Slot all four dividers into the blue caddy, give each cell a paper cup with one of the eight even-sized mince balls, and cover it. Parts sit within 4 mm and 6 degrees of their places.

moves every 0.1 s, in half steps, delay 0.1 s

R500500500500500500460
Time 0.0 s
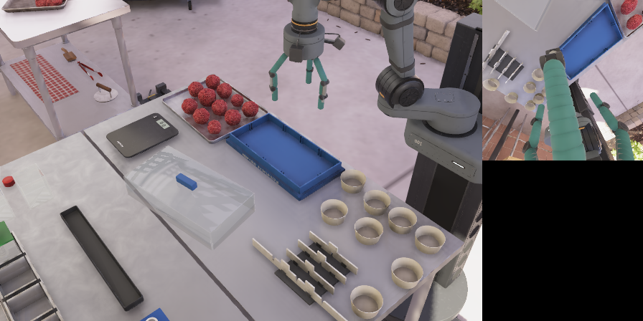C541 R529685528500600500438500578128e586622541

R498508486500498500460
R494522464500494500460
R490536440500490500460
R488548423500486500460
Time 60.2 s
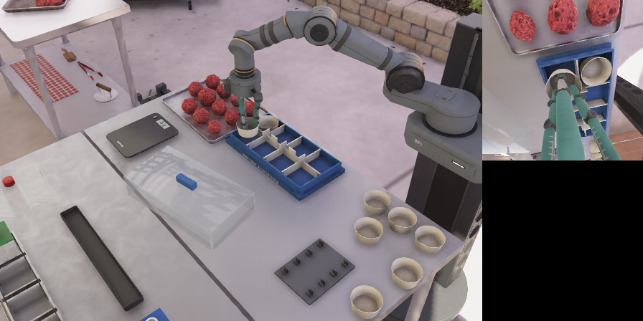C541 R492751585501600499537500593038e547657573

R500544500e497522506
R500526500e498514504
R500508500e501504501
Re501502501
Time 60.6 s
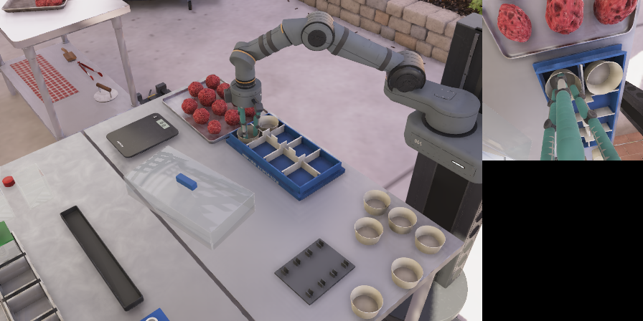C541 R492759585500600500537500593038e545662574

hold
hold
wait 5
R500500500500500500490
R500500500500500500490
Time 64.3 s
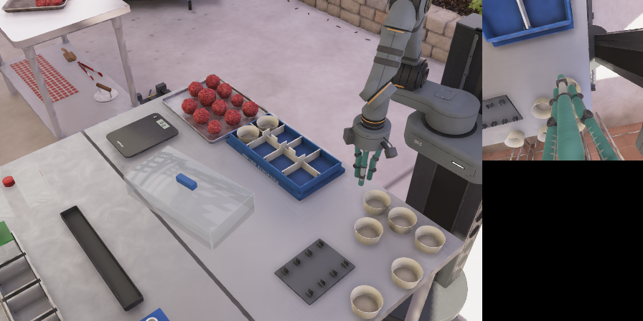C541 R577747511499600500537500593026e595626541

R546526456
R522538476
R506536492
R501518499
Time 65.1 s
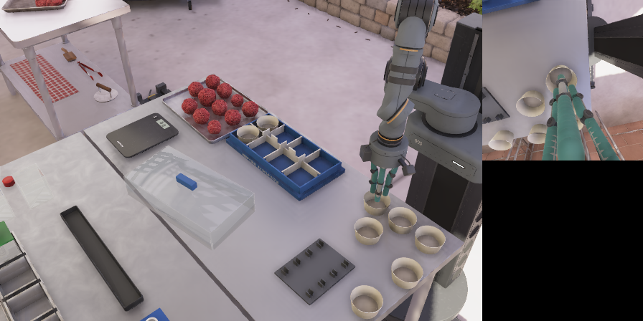C541 R586755503500600500537500593026e596630529

R499530499
R499534499
R499530499500500500513
R499518499
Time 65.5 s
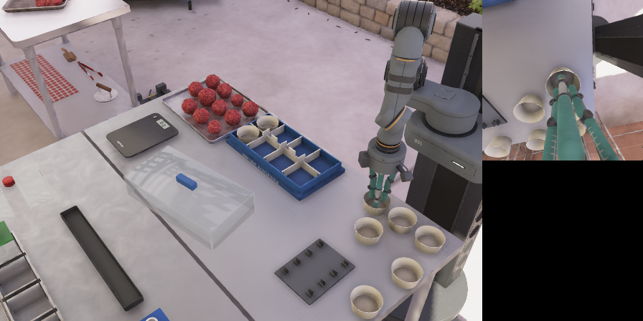C541 R585761503500600500537500593026e595633525

hold
R500500500
R499496501
R500474500
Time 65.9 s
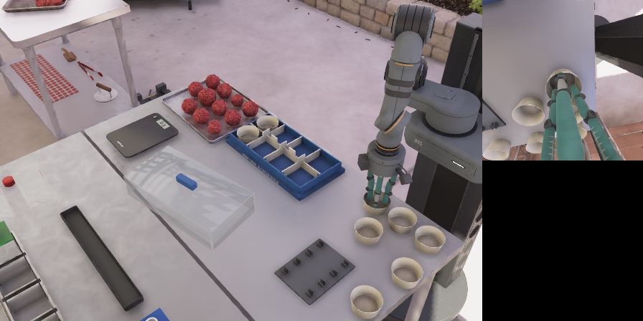C541 R585762503500600500537500593038e594634523

R500450500
R501442501
R501448501
R500468500
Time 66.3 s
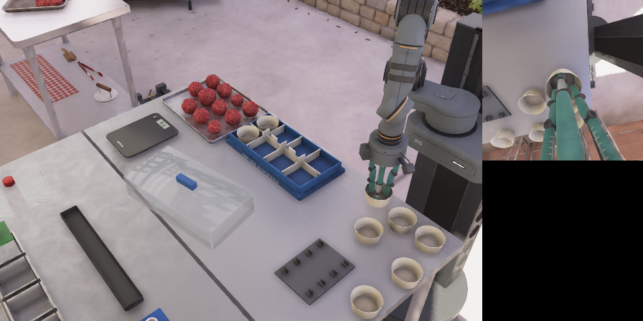C541 R585752503500600499537501593038e596629530

hold
hold
hold
hold
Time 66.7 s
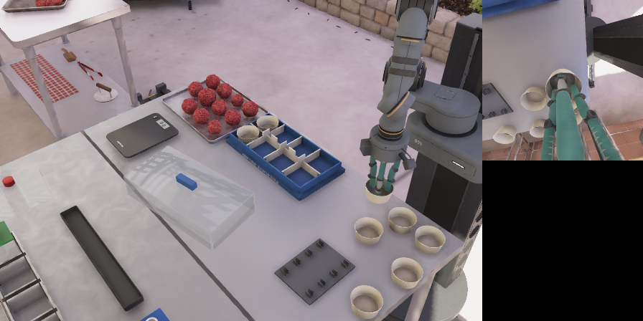C541 R585750503500600500537500593038e597627533

R484496521
R464492543
R446490565e494496555
R439488578e497502561
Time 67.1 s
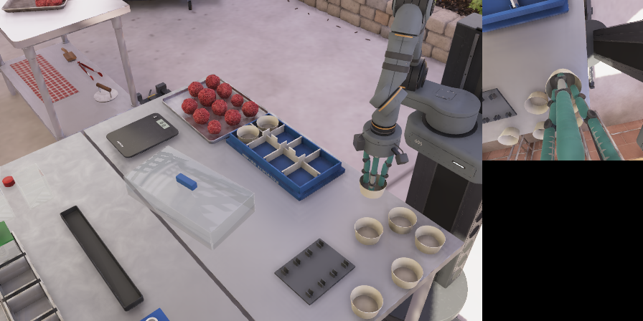C541 R580748509500600500536500593038e596626537

R436486583e490496556
R433486583e486496549
R430488580e486500546
R432488582e482500539
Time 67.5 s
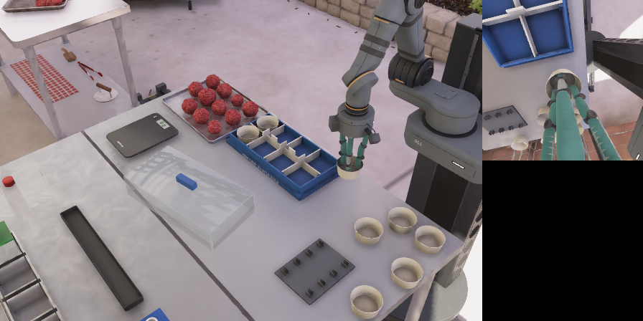C541 R566745527501600499537500593038e594626549

R433486583
R432486582
R430488583
R433488583
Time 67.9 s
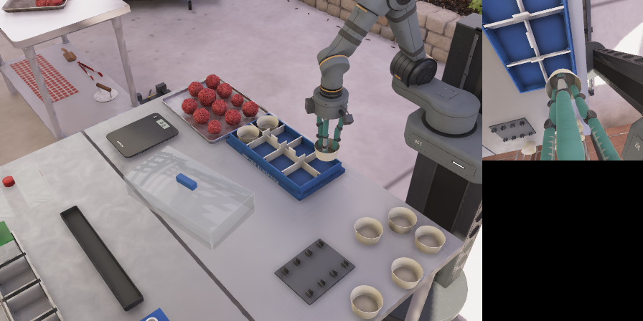C541 R551742545501600499537500593038e590627558

R433486583
R432488582
R430488583
R433490580
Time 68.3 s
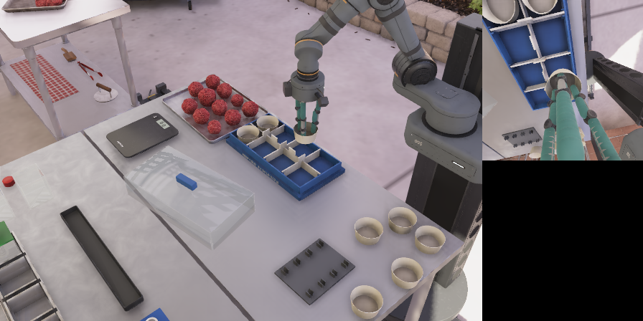C541 R537740564501600499537500593038e583629566

R440504571
R450520558
R467536537
R480548519
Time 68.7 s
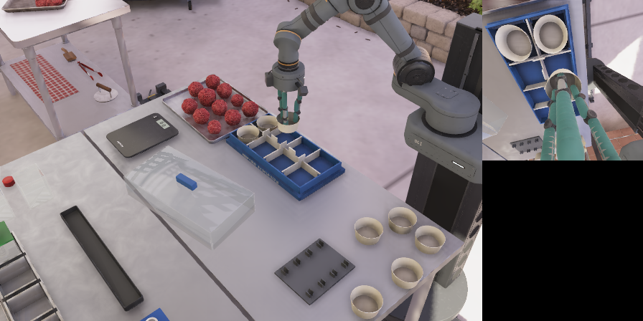C541 R525742579501600500537500593038e574635573

R490554507e479532509
R496554501e481530507
R501552501e480520502
R501546499
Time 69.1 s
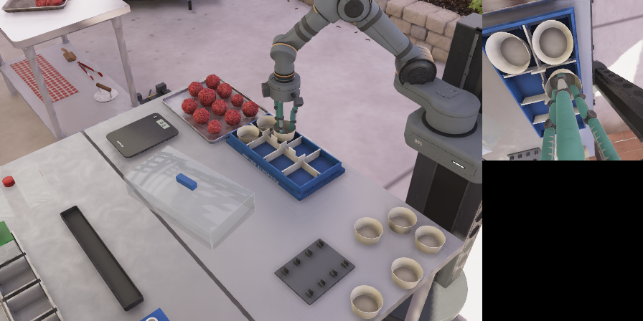C541 R523753581501600500537500593038e568642575

R500528497
hold
hold
hold
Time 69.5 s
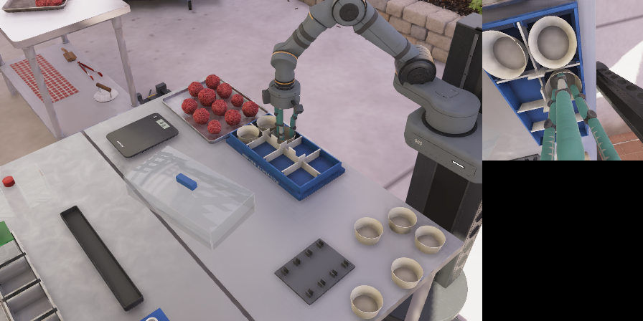C541 R523758581500600500537500593038e565644575

hold
R500500500500500500490
R500500500500500500490
R500500500500500500490
R500500500500500500494
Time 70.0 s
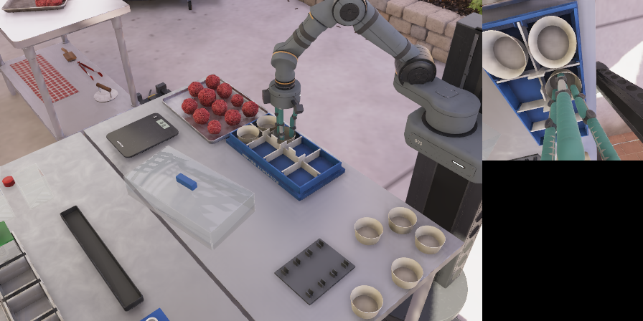C541 R523758581500600500537500593031e565644575

hold
hold
R500486500
R501460499
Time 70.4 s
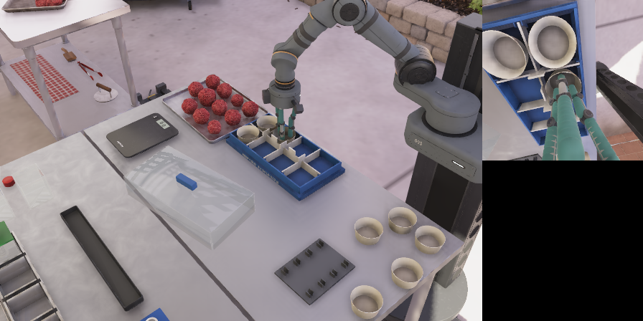C541 R523758581500600500537500593025e565644575

R510444479
R527446447
R537462420
R545484408
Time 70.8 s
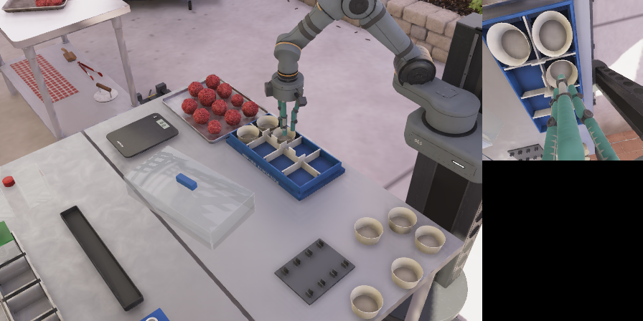C541 R526748575500600500537500593025e571637572

R546500404
R548502402
R549502404
R549502401
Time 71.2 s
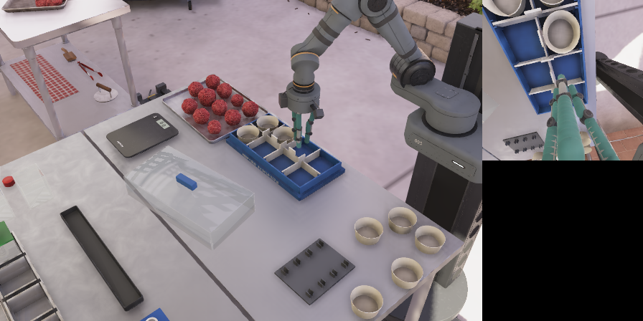C541 R536746554500600501537500593025e577631561

R549502401
R549502404e520496454
R548502402e520500454
R551500402
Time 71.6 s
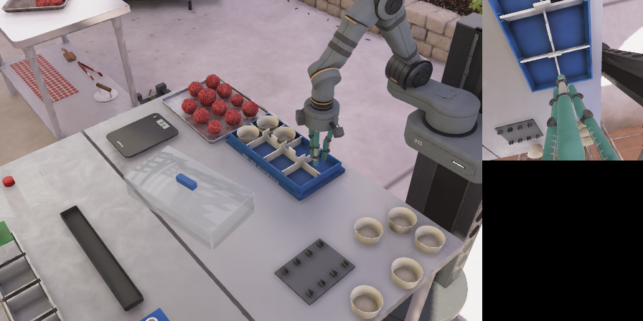C541 R547747530499600501537499593025e583629547

R548502402
R548502402
R549502401
R548500402
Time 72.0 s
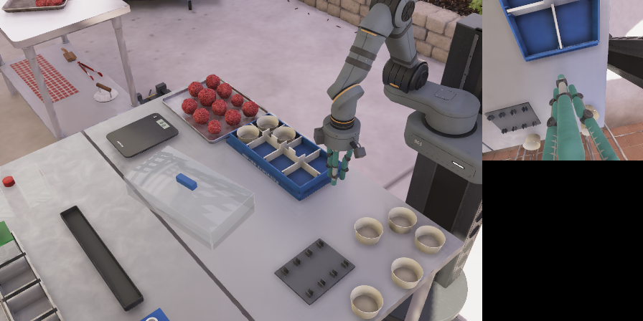C541 R557747511500600501537499593025e585629538

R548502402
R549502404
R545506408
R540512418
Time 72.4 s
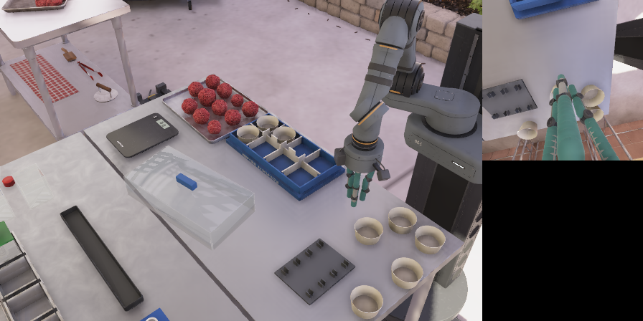C541 R568747487500600501537500593025e587631520

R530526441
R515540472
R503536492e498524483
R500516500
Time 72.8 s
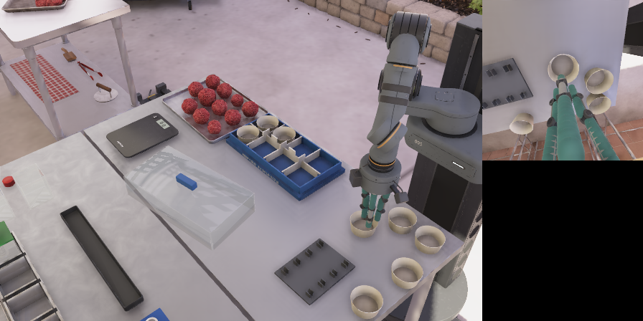C541 R574753476500600501537499593025e588635511

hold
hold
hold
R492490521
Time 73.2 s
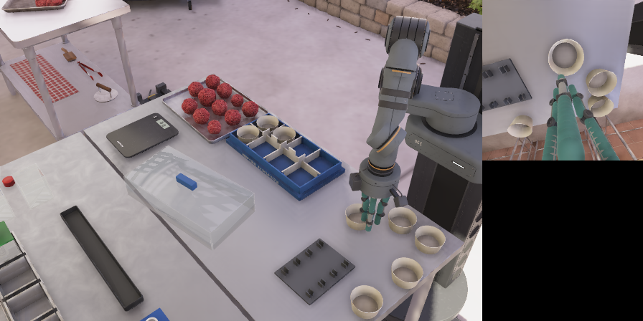C541 R574755476500600500537500593025e588636511

R483478543
R477474560
R477482563
R485510542
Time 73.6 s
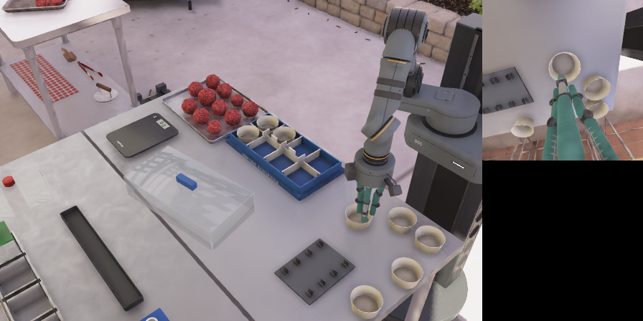C541 R571751484500600500536500593025e587633519

R494532517
R499528501
hold
hold
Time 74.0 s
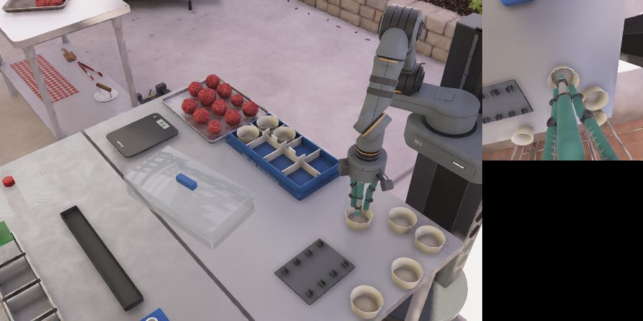C541 R569755490500600500537500593025e586634520

hold
R500514500
R503530500
R506536500
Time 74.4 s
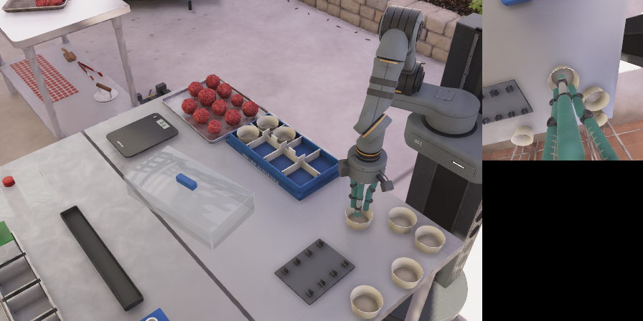C541 R569756489500600500536500593025e585635519

R504530499500502500513
R501518499
hold
R500500500
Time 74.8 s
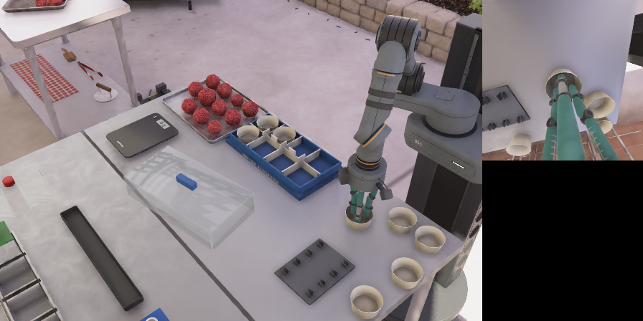C541 R570762489500600500537500593030e584638516

hold
hold
R500496500
R500474500
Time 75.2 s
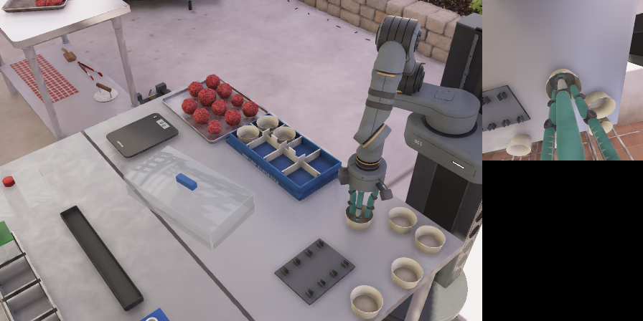C541 R570763489500600500537500593037e584638516

R500450500
R500442500
R500446500
R499468499
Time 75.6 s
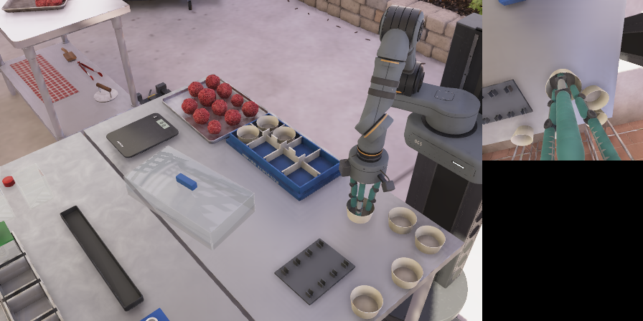C541 R570754490500600500537500593037e586633521

R500490500
hold
hold
R483498519
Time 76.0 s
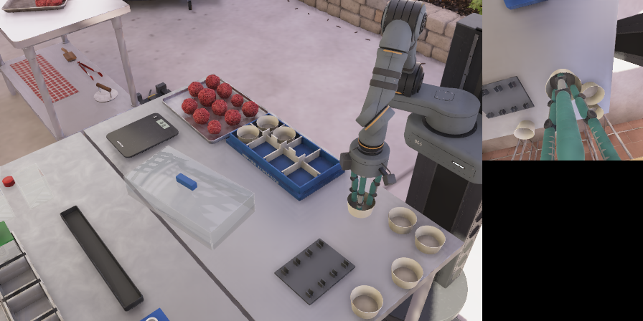C541 R569749489500600500537500593037e588631523

R465496542
R449494562
R439492575
R434490579
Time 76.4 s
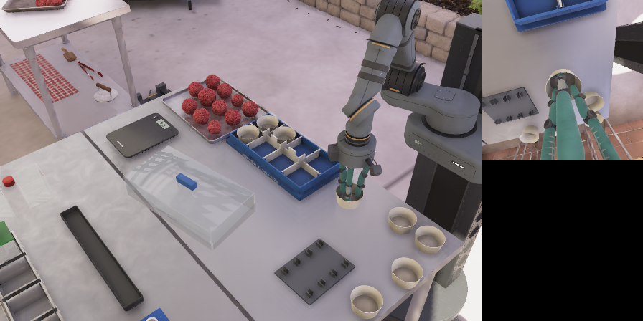C541 R561748500500600500537500593037e585630528

R433490578
R433490578
R433492580
R433492580
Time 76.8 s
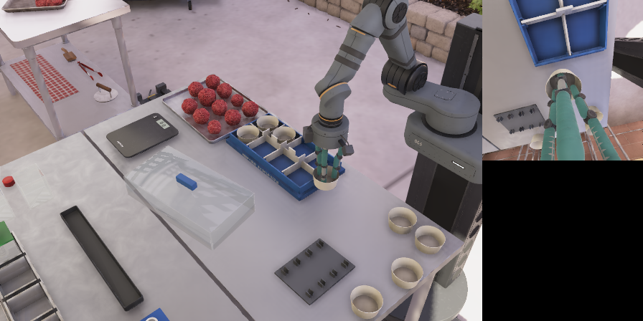C541 R547746517501600500537500593037e580630539

R433490580
R433490578e479514545
R433492578
R434492579
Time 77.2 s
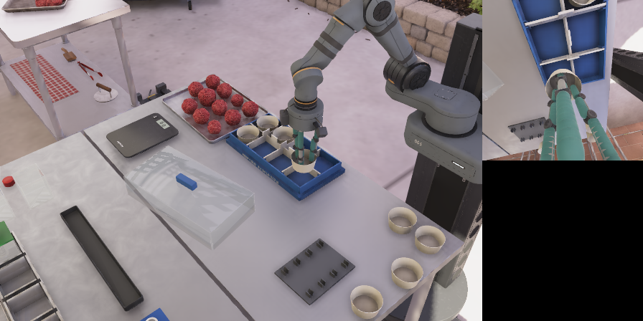C541 R530744537501600500537500593037e573633552

R433490580
R432490579
R434492579
R436498575
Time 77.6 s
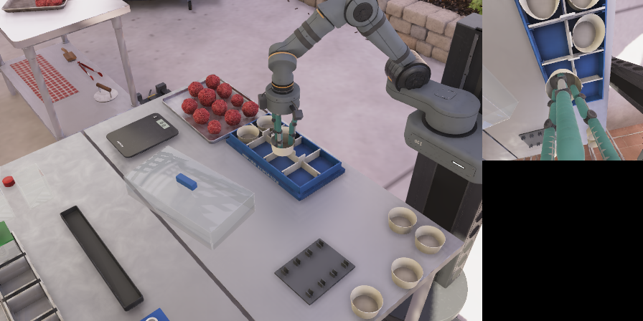C541 R516742555501600500537500593037e565637560

R440506568500498503500
R458524548
R477538531501500501500
R487548515
